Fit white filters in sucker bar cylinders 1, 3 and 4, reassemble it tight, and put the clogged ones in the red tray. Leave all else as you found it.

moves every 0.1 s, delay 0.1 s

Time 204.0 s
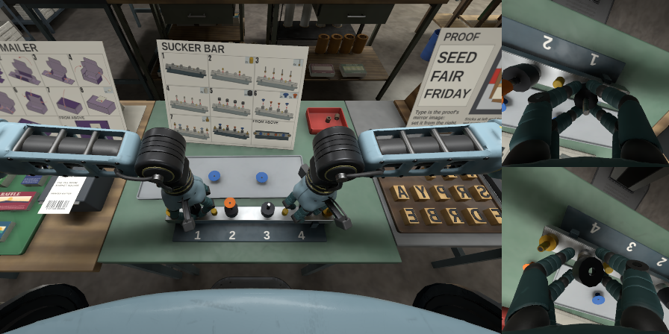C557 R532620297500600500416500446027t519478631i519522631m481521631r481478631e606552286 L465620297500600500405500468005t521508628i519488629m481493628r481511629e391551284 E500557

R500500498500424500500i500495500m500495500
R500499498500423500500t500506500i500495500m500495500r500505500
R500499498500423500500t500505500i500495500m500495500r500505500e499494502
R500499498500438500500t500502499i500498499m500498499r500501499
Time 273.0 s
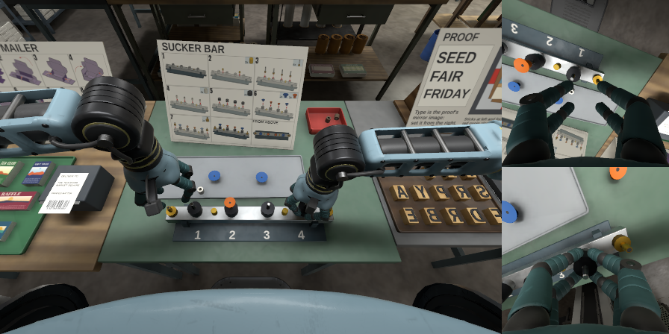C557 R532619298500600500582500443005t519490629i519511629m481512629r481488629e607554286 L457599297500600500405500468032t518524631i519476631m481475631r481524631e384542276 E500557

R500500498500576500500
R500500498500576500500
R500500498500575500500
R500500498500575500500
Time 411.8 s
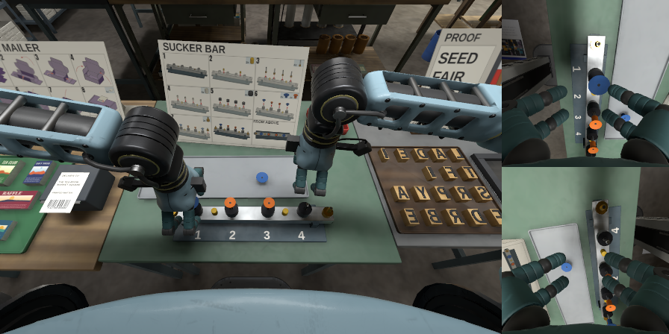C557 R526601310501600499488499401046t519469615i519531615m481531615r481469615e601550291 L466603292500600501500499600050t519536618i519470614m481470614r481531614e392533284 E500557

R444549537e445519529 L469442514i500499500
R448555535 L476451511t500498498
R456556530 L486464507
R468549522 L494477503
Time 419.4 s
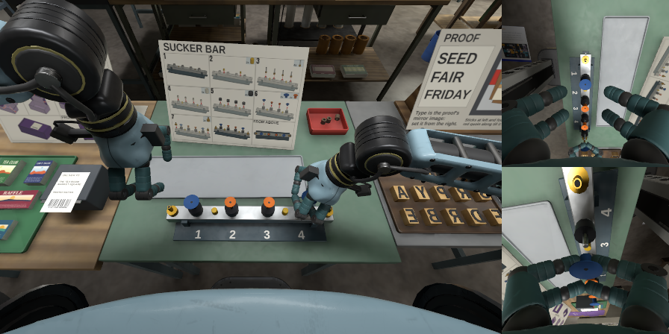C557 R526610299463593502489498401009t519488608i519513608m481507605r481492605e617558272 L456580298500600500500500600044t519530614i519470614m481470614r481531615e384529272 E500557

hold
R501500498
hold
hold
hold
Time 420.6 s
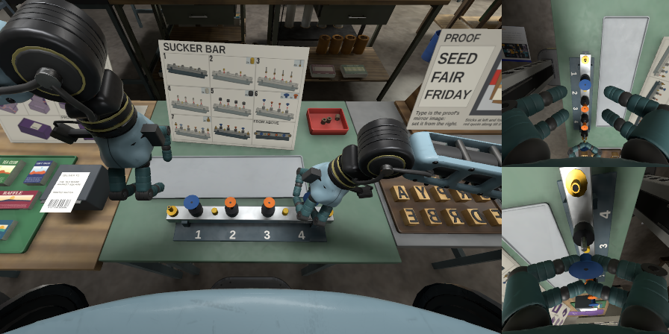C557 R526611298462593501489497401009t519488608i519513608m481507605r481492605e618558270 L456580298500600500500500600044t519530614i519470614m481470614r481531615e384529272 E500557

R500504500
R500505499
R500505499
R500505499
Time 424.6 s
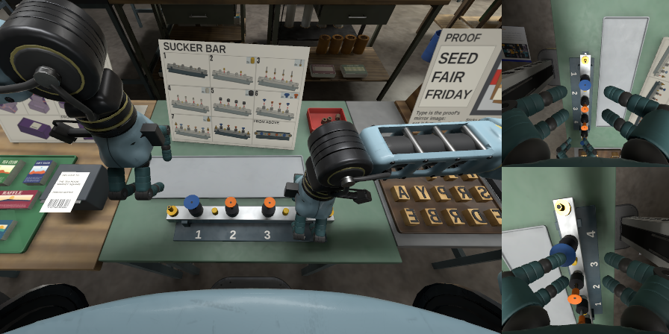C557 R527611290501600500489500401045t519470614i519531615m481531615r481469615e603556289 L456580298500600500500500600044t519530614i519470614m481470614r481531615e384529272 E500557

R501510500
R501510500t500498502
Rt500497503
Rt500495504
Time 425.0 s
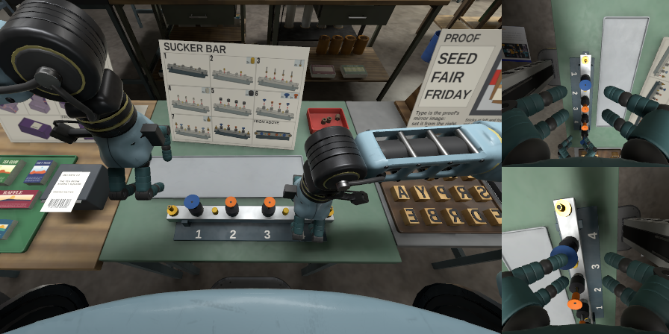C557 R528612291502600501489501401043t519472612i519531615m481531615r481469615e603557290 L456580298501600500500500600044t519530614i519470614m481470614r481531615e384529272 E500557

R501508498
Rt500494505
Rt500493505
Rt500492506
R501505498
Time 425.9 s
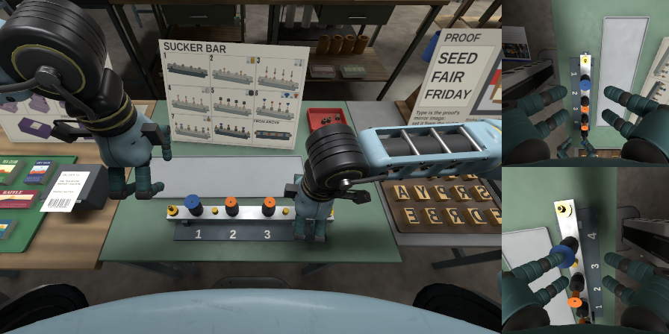C557 R528608291502600500489501401050t519464618i519530614m481531614r481470614e604555289 L456580298500600500500500600044t519530614i519470614m481470614r481531615e384529272 E500557

R526444511t500504497
R532440514t500505496
R532442514t500504497
R525452511
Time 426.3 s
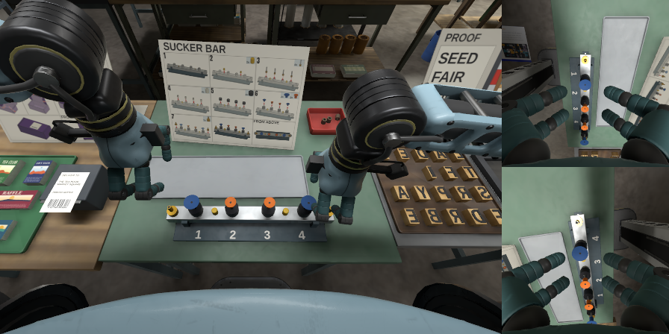C557 R537590296501600500488500401045t519469615i519530614m481530614r481470614e611546282 L456580298501600500500500600044t519530614i519470614m481470614r481531615e384529272 E500557

R515464507
R507478503
R502488501
hold
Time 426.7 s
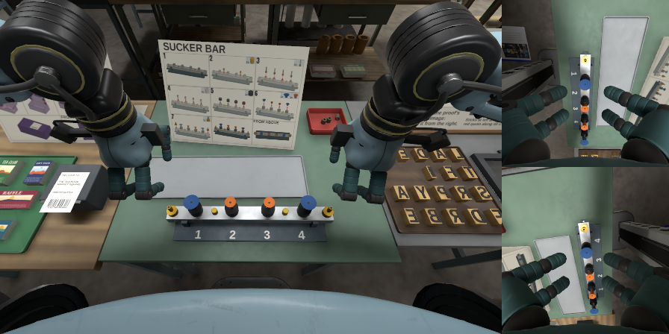C557 R541581298500600500489500401044t519469615i519530614m481530614r481470614e613544279 L456580298500600500500500600044t519530614i519470614m481470614r481531615e384529272 E500557

hold
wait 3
R500500498
hold
hold
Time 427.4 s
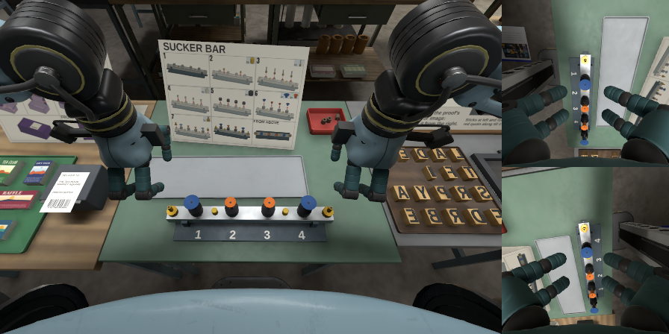C557 R541580298501600500489500401044t519469615i519530614m481530614r481470614e612543279 L456580298500600500500500600044t519530614i519470614m481470614r481531615e384529272 E500557

hold
hold
hold
hold
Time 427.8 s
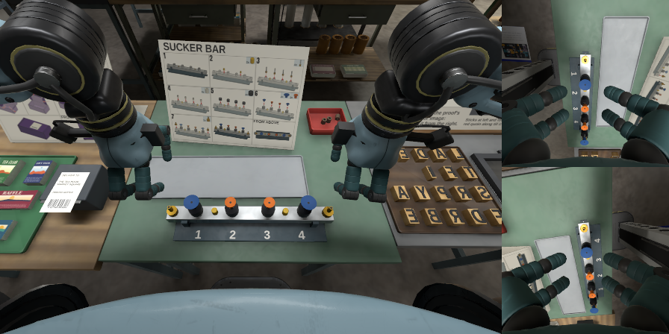C557 R541580297501600500489500401044t519469615i519530614m481530614r481470614e612543279 L456580298500600500500500600044t519530614i519470614m481470614r481531615e384529272 E500557

hold
hold
hold
hold
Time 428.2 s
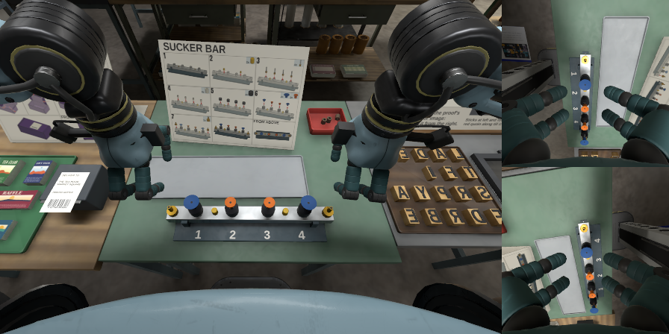C557 R541580297501600500489500401044t519469615i519530614m481530614r481470614e612543279 L456580298500600500500500600044t519530614i519470614m481470614r481531615e384529272 E500557

done
